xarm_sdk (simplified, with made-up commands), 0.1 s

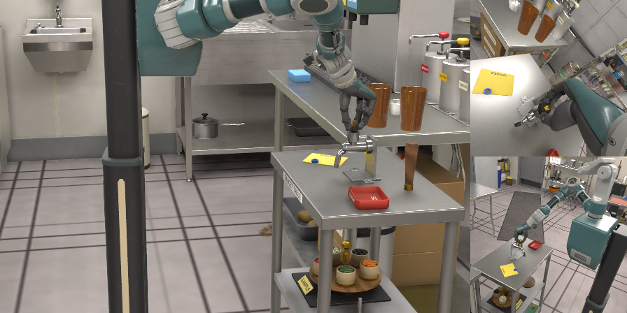R 506 -16 147, 0 0 -100, 82 58 0, 19, tips 16 30 124, 24 64 125, 6 63 125, -10 43 56, -22 41 51. Base. Camera 115 -1923 652, 4 95 -30, 100 -4 1
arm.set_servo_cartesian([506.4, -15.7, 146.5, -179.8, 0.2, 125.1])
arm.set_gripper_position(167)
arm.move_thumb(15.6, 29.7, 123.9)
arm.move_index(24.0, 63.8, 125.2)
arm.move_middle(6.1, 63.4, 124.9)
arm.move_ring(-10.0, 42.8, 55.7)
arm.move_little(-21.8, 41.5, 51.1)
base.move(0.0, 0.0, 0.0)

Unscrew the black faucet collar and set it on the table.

arm.set_servo_cartesian([506.5, -16.0, 146.2, -179.7, 0.1, 122.5])
arm.set_gripper_position(173)
arm.move_thumb(15.7, 29.2, 123.5)
arm.move_index(23.4, 65.4, 125.2)
arm.move_middle(6.0, 64.9, 124.9)
arm.move_ring(-10.1, 42.6, 55.7)
arm.move_little(-21.3, 41.1, 51.6)
base.move(-0.1, 0.0, 0.0)
